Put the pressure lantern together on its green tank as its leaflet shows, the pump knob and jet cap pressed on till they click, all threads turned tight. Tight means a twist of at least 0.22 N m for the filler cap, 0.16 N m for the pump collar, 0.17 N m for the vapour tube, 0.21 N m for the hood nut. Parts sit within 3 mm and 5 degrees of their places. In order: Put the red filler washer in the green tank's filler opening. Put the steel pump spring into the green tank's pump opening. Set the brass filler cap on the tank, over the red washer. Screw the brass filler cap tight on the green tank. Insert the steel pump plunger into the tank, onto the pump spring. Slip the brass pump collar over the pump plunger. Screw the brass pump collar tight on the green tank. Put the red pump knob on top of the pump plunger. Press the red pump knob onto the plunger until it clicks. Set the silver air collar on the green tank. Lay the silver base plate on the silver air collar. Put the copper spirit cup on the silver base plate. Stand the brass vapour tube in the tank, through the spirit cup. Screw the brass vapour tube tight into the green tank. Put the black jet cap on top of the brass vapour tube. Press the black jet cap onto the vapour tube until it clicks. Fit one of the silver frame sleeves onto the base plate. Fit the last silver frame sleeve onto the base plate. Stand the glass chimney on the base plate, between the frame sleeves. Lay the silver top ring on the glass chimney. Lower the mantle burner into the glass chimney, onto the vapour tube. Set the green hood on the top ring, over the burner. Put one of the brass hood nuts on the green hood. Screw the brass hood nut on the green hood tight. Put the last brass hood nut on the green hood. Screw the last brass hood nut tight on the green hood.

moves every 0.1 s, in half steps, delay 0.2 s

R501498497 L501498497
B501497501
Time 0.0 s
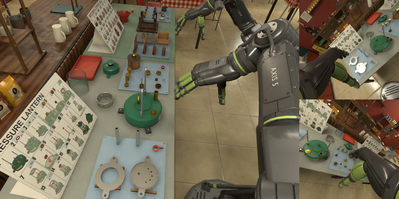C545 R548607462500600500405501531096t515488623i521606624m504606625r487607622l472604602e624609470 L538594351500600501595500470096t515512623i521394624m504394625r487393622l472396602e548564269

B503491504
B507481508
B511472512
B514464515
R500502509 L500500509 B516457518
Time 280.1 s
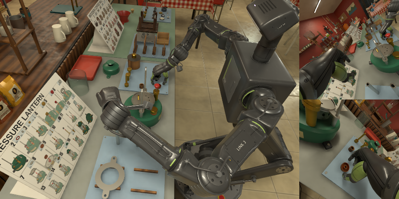C545 R520695480500600500400500494031t515516624i515578625m506543574r490540566l478539559e582630547 L471639382488592537529539413024t515480624i515426625m507456574r490460566l478461560e543627309

R502508500
R500508500
R500508500
R502508500500502500500
R502506500
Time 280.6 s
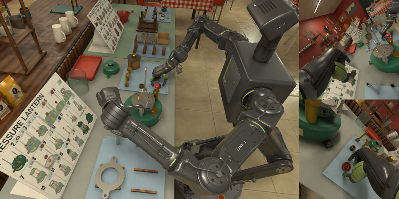C545 R520697480500600500400500494031t515516624i515578625m506543574r490540566l478539559e582631547 L471639381488592537529539413024t515480624i515426625m507456574r490460566l479461560e543627308

R502504500
R502498500
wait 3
Ri499500500
hold
Rt500505500i499495500
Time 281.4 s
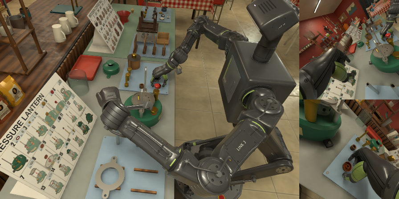C545 R520698480500600500400500495030t515515624i515578625m506543574r490540566l478539559e581632547 L471639381488592537529539413024t515480624i515426625m507456574r490460566l479461560e543627309

R502498500t500512500i500488500
R504496500498498500500i500488500
Ri501492500
Rt500502499i501496499m500500499r500500499
Rt501505499i502494498m500500497r500500497l501500498
Ri501494498
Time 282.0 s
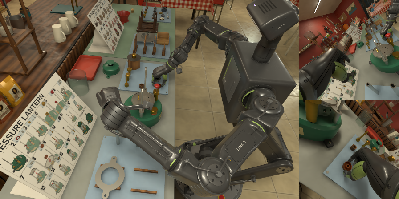C545 R520698480500600500400500494017t515524625i515570626m506543574r490540566l478539559e582631547 L471639382488592537529539413024t515480624i515426625m507456574r490460566l479461560e543627308

Rt501508499i501493499m500500497r500500497l501501497
Ri500493499m500500497r500500497
Rm500500497r500500497l500500498
Rm500500497r500500497l500500498
hold
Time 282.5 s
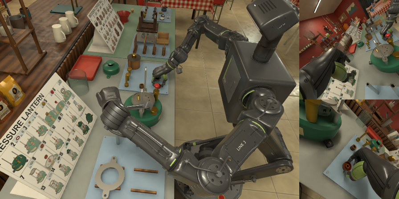C545 R520698480500600500400500494016t515525624i515569625m506543569r490540562l479540556e582631547 L471639381488592537529539413024t515480624i515426625m507456574r490460566l478461560e543627308

Rm500500497r500501498l500501498
R502496500
R502490500
R502484500m500501499r500501499l500501499
R502478500
R502470500
